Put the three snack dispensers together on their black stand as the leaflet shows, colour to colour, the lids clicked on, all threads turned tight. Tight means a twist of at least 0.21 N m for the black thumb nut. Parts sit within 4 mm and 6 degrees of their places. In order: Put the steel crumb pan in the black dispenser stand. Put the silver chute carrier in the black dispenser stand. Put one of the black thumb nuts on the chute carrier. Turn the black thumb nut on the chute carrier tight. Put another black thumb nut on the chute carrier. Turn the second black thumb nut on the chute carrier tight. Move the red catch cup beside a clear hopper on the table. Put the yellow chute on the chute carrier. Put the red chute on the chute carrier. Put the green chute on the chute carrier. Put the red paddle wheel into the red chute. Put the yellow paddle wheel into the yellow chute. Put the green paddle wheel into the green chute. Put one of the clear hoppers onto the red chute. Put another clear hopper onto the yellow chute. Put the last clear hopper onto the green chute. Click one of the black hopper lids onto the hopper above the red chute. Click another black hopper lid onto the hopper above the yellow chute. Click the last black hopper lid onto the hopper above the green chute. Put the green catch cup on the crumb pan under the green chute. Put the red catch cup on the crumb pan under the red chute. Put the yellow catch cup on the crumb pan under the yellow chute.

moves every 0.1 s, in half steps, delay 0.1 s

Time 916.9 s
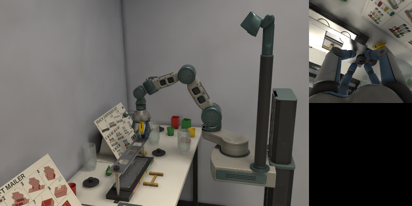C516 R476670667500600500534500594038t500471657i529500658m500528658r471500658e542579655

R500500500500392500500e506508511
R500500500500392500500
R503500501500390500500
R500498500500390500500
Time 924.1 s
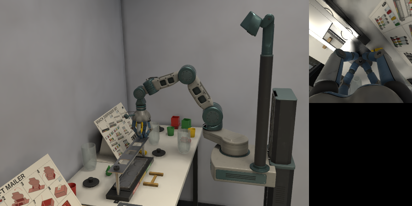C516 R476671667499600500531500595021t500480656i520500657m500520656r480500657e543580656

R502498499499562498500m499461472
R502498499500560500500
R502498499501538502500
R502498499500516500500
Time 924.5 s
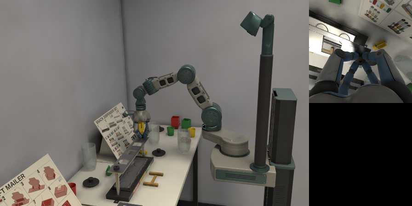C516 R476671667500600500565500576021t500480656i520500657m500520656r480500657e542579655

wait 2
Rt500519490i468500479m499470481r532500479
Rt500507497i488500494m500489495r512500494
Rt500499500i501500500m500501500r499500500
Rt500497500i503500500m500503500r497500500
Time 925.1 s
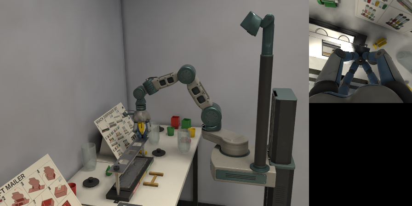C516 R476671667500600500569500572023t500479656i521500657m500520657r479500657e542579655

Rt500495500i504500500m500505500r495500500
Rt500488500i512500499m500512500r487500500
Rr489500500
Rt500494501i508500500m500507501
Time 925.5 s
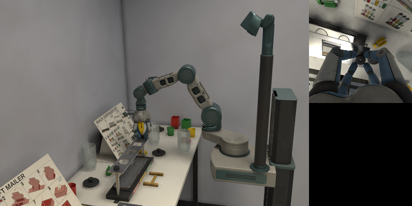C516 R476671667500600500570500572040t500470657i529500657m500528657r471500657e542579655

Rr498500500
hold
R500498500
R500492500
R500486500
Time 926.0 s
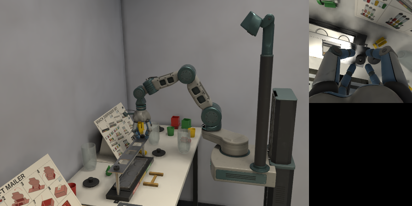C516 R476670667500600500570500572047t500467657i534500657m500533658r467500657e542579655

R500476500
R501464497
R500456489500498500500
R501452478500494500500
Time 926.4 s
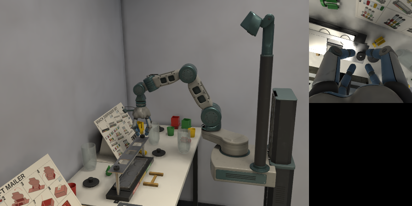C516 R476663666500600500569500572047t500467657i534500657m500533658r467500657e545577653

R504458456500490500500
R507468434500486500500
R508482414500482500500
R507496406499480498500e509496471
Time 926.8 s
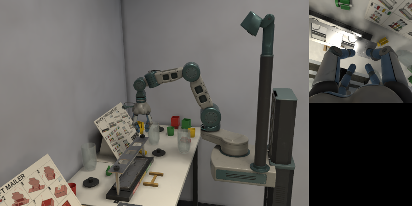C516 R477656656499600500563500578047t500467657i534500657m500533658r467500657e547575650

R509510404499480498500e503498473
R510520408500480500500e499498473
R508528419500484500500
R505532437499488498500
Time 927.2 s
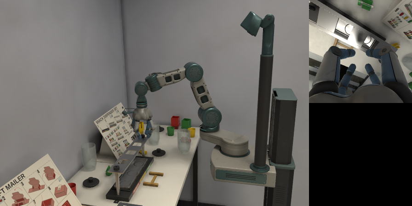C516 R480659635500600501551500586047t500467657i534500657m500533658r467500657e549574643

R504532463499492498500
R502528480498494501500
R502516493
hold
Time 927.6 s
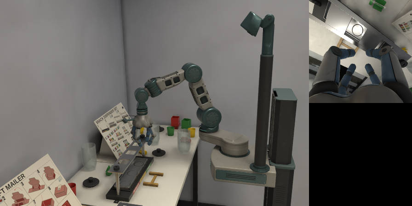C516 R480665628500600500546500589047t500467657i534500657m500533658r467500657e546575640

hold
hold
hold
B501500500
R500500500 B507500500
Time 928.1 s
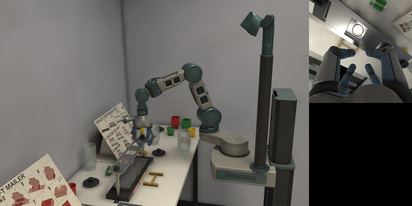C516 R480665628500600500546500589047t500467657i534500657m500533658r467500657e547575640

B518500500
B531500500
B543500499
B552500499
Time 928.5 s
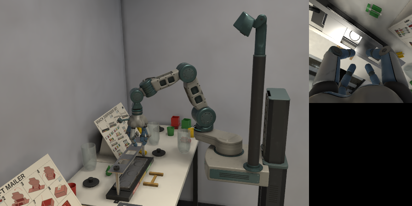C516 R468665632500600500546500589047t500467657i534500657m500533658r467500657e534575644

B557500499
B560500499
B560500499
B557500499
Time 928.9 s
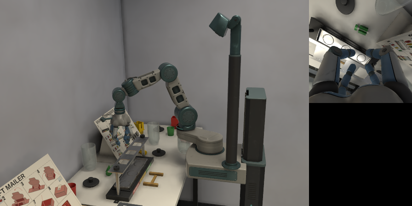C516 R446665638500600500546500589047t500467657i534500657m500533658r467500657e515575649

B550500499
B541500500
B531500500
B518500500
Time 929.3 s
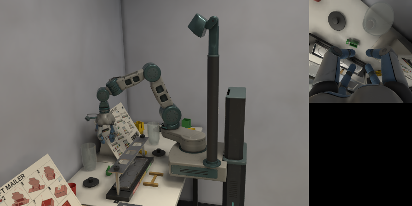C516 R424666645500600500546500589047t500467657i534500657m500533658r467500657e491575656

hold
hold
hold
hold
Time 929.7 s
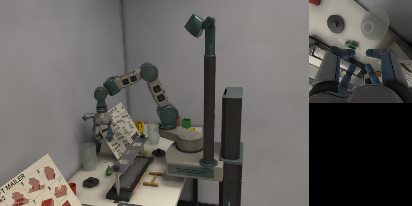C516 R423665645500600500546500589047t500467657i534500657m500533658r467500657e489575657

hold
hold
R499484498500498500500t500490500i509500500m500510500r490500500
R496470495500494500500t500487500i512500500m500513500r487500500
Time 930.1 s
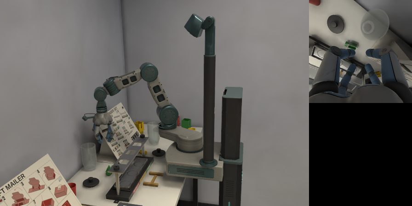C516 R423664645500600500546500589051t500465658i535500657m500535658r465500657e490574657

R492470484500484500500
R486480473500470500500
R479490459500454500500
R474496450500444500500
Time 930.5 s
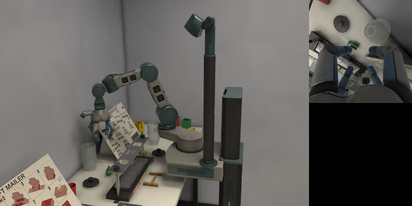C516 R420659639500600500526500597073t500454658i546500657m500546658r454500657e488575654

R469504443500438500500
R469510441500434500500
R469512441500432500500
R469514441500434500500
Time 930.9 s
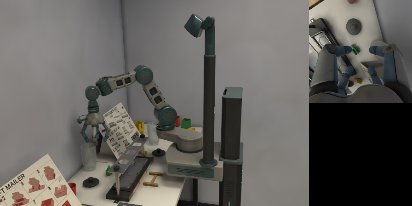C516 R414661628500600500484500599073t500454658i546500657m500546658r454500657e482577649

R468518439500434500500
R468520439501432502500
R468520439501432502500
R469522441498434501500
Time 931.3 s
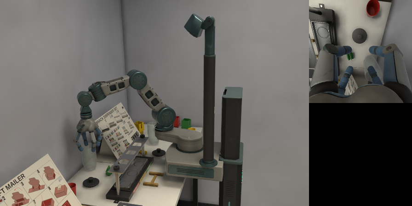C516 R407665614500600500433500574073t500454658i546500657m500546658r454500657e472582639

R469526441498434501500
R469526441501432502500
R468528439501432502500e464538460
R468530439500434500500e464542460
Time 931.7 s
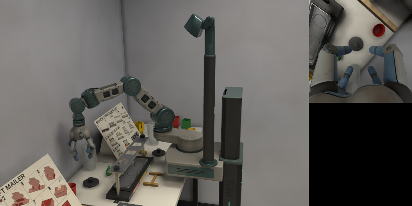C516 R401670602500600500407500538073t500454658i546500657m500546658r454500657e466587633

R469534441500434500500e466542457
R468534439499432503500
R470538440499434503500
R472542444500438500500
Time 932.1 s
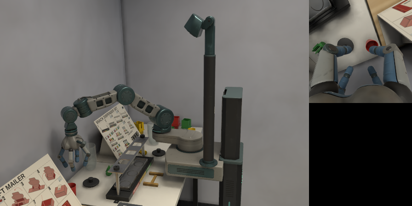C516 R393678588500600500402500482073t500454658i546500657m500546658r454500657e456599621

R474548450500446500500
R479550459499456503500
R488544479499474503500
R495536493501490502500
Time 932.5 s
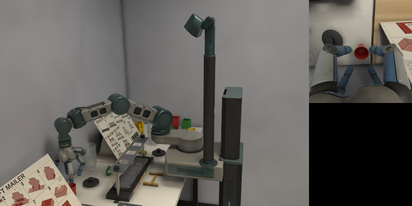C516 R389687579500600500412500453073t500454658i546500657m500546658r454500657e451606614

R497522499
hold
hold
hold
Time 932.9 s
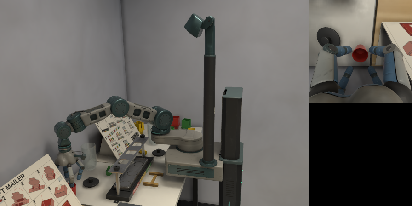C516 R389691579500600500413500451073t500454658i546500657m500546658r454500657e450609612

hold
hold
R501512502
R499526503497498499500
R499536503
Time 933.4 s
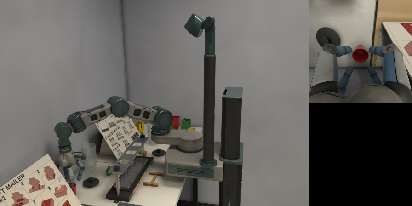C516 R389693579500600500413500451073t500454658i546500657m500546658r454500657e450609612

R499536503500500500500
R502532499
R501524497
R500512500
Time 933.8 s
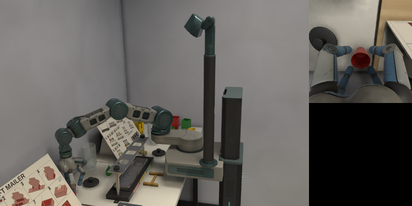C516 R389700579500600500413500450073t500454658i546500657m500546658r454500657e449612612

hold
hold
hold
Rt500505500i495500500m500494500r505500500
hold
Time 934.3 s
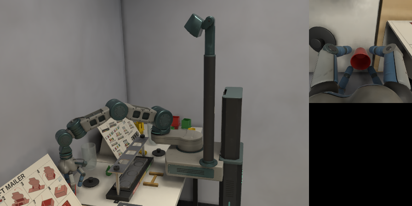C516 R389701579500600500413500450071t500455658i545500657m500545658r455500657e449613612

Rt500505500i495500500m500494500r505500500
Rt500505500i495500500m500494500r505500500
Rt500505500i495500500m500494500r505500500
R500500500t500505500i495500500m500494500r505500500
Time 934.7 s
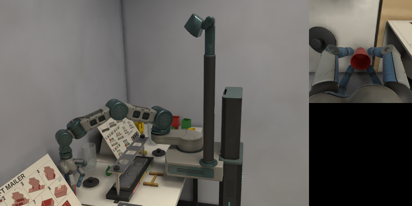C516 R389701579500600500413500450059t500461658i540500657m500538658r460500657e449613612

Rt500505500i495500500m500494500r505500500
Rt500505500i495500500m500494500r505500500
Rt500500499i500500501m500499500r505500500
Rt500499500i501500500r505500500
Rt500505499i495500499m500493498r504500499
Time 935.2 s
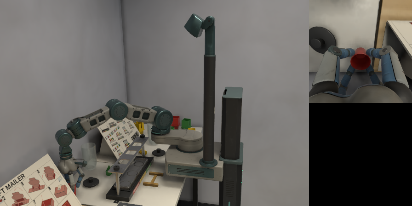C516 R389701579500600500413500450052t500464658i536500658m500535658r466500658e449613612

Rt500510497i486500495m500485495r509500496
Rt500514496i480500493m500479492r517500493
Rt500514495i480500492m500478491r518500492
R500498500r517500493
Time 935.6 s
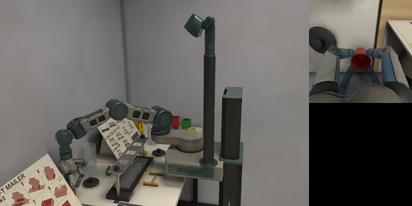C516 R389701579500600500413500450048t500466657i535500658m500533658r468500657e449613612

R500492500
R500484500m500479492
R500472500
R500458500
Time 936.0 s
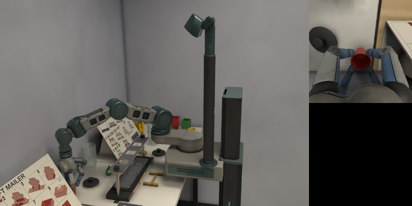C516 R389698579500600500413500450048t500466657i535500657m500533658r469500657e449612612

R500440500e509482507
R500426500
R501412502
R500406500
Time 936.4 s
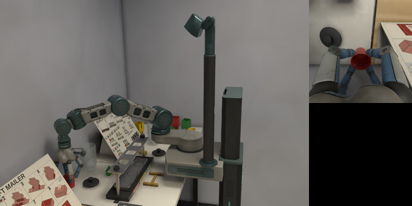C516 R388682579500600500413500450048t500466657i535500657m500533658r469500657e451606614

R500402500
R500402500
R501408502
R501418502
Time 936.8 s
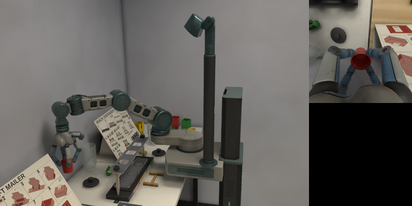C516 R388664579500600500413500450048t500466657i535500657m500533658r469500657e452601613

R498438501
R497456499e514464455
R500470500e524458443
R507484495e521476463
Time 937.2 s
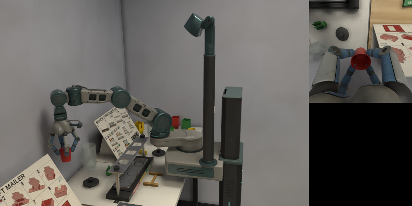C516 R388650579500600500413500450048t500466657i535500657m500533658r469500657e455594605

Re512492487
hold
hold
R501502497500500500500
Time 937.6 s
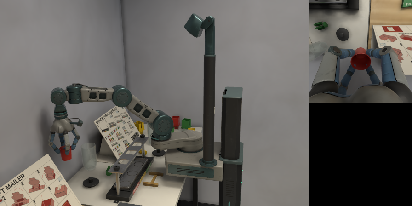C516 R389650580500600500413500450048t500466657i535500657m500533658r469500657e456593604

hold
R499500503i480501492r516501494 B500500503
B499500509
B499500518
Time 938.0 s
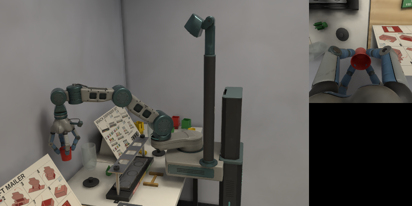C516 R389650578500600500414500449048t500466657i535500657m500533658r469500657e456593603

B498500528
R501500497 B497500536
B496500543
B495500550
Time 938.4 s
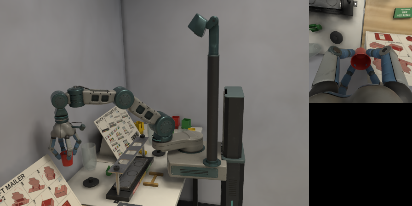C516 R395650563500600500418500442048t500466657i535500657m500533658r469500657e459593595

R502500500 B495500556
Ri480501492m499479491r516501494 B495500562
R502500498i480501492m499479491r516501494 B494500567
Ri480501492m499479491r516501494 B493500571
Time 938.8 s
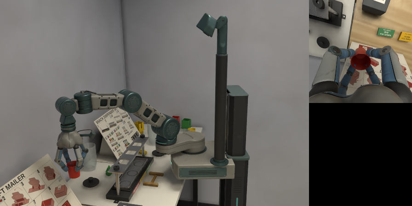C516 R415650530500600500432500427048t500466657i535500657m500533658r469500657e472593574

Ri480501492m499479491r516501494 B493500575
Ri480501492m499479491r516501494 B493499579
Ri480501492m499479491r516501494 B493499581
Ri480501492m499479491r516501494 B493499581
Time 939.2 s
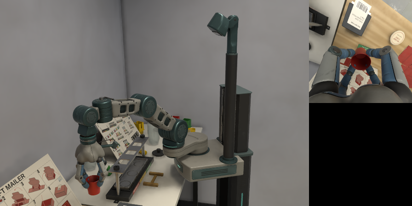C516 R441650502500600500449500414048t500466657i535500657m500533658r469500657e485593559

R500498500i480501492m499479491r515501494 B493499580
Ri480501492m499479491r515501494 B493499579
Ri480501492m499479491r515501494 B493499577
Ri480501492m499479491r515501494 B493499575
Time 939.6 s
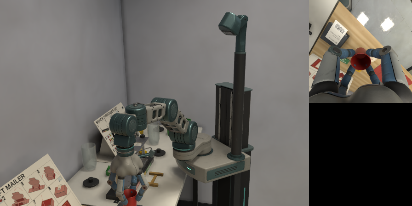C516 R479650476500600500471500404048t500466657i535500657m500533658r469500657e508593542

Ri480501492m499479491r515501494 B493499571
Ri480501492m499479491r515501494 B494500566
Ri480501492m499479491r515502494 B495500560
R496500502i480502492m499479491r515502494 B495500554
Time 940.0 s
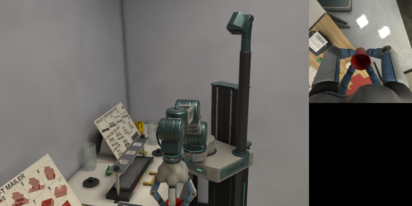C516 R520650462500600500495500400048t500466657i535500657m500533658r469500657e536593532

Ri480502493m499479492r515502495 B495500548
Ri480502493m499479492r515502495 B496500541
Ri480502493m499479492r515502495 B497500534
R497500500i480502492m499479491r515502494 B498500525
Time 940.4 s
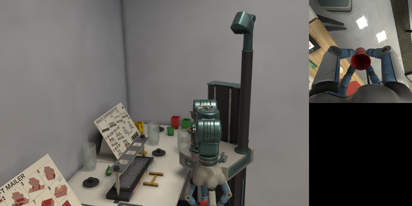C516 R542650458500600500507500400048t500466657i535500657m500533658r468500657e548593530

Ri480502492m499479491r515502494 B499500517
R494500500i480502492m499479491r515502494 B500500508
Ri481502492m498479491r515502494 B496500502
Ri481502492m498479491r515502494 B487500499
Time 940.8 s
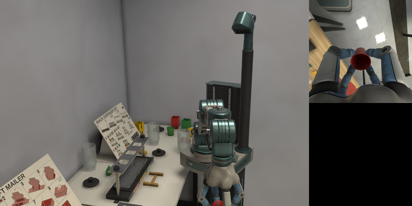C516 R549650457500600500511500401048t500466657i535500657m500533658r468500657e554593529

R503496503i481502493m498479491r515502494 B475500499
Ri481502493m498479491r515502494 B464500500
Ri481502493m498479491r515502494 B454500500
Ri481502493m498479491r515502494 B446500500
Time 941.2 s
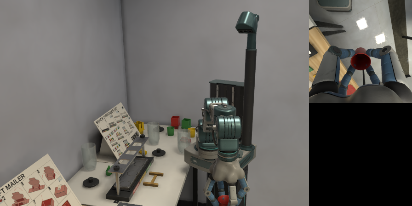C516 R559650469500600500511500401048t500466657i535500657m500533658r468500657e563593541

Ri481502493m498479491r515502494 B441500499
Ri481502493m498479491r515502494 B438500500
Ri481502493m498479491r515502494 B438500500
Ri481502493m498479491r515502494 B440500500
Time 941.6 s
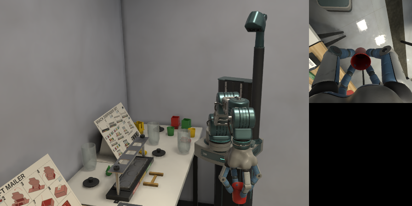C516 R576650491500600500511500401048t500466657i535500657m500533658r468500657e581593562

Ri481502493m498479491r515502494 B445500500
Rt500514495i481502493m498479491r515502494 B452500500
Ri481502493m498479491r515502494 B462500500
Ri481502493m498479491r515502494 B473500500
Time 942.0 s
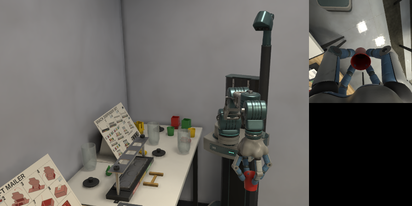C516 R590650507500600500511500401048t500466657i535500657m500533658r468500657e594593579

Ri481502493m498479491r515502494 B485500500
Ri481502493m498479491r515502494 B495500498
Ri481502493m498479491r515502494 B500500493
Ri481502493m498479491r515502494 B501500484
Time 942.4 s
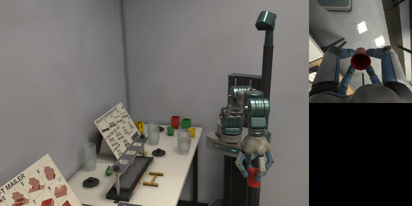C516 R592650510500600500511500401048t500466657i535500657m500533658r468500657e597593582

Ri481502493m498479491r515502494 B501500474
Ri481502493m498479491r515502494 B500500466
R496500501i481502493m498479491r515502494 B500500459
Ri481502493m498479491r515502494 B501500452
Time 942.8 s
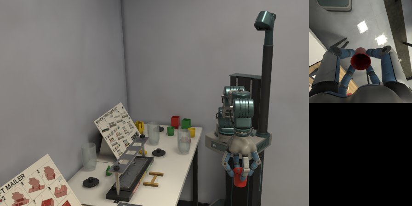C516 R577650513500600500502500400048t500466657i535500657m500533658r468500657e589593583

Ri481502493m498479491r515502494 B501500445
Ri481502493m498479491r515502494 B500500439
Ri481502493m498479491r515502494 B500500434
R499498502i481502493m498479491r515502494 B501500429
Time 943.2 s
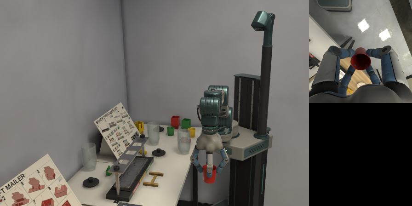C516 R547650522500600500485500401048t500466657i535500657m500533658r468500657e572593589

R497500501i481502493m498479491r515502494 B501500425
Ri481502493m498479491r515502494 B500500422
Ri481502493m498479491r515502494 B500500421
Ri481502493m498479491r515502494 B501500420
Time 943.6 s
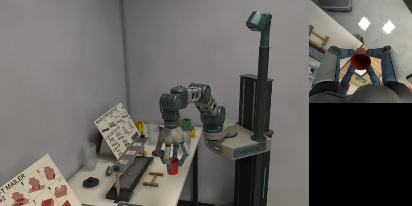C516 R506650546500600500459500409048t500466657i535500657m500533658r468500657e546593605

Ri481502493m498479491r515502494 B501500420
Ri481502493m498479491r515502494 B500500420
Ri481502493m498479491r516502494 B500500423
Ri481502493m498479491r516502494 B501500426
